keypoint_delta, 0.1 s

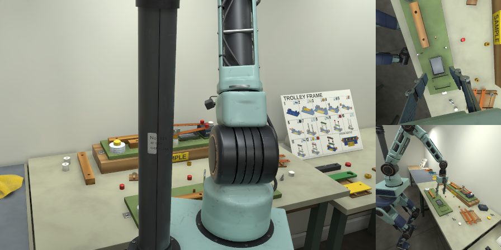R 157 485 1056, 0 100 0, -43 0 91, 68. Base. Camera 627, 1 35 94, 100 -4 0

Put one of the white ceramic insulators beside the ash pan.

R499501501500499500500499500 B512512534
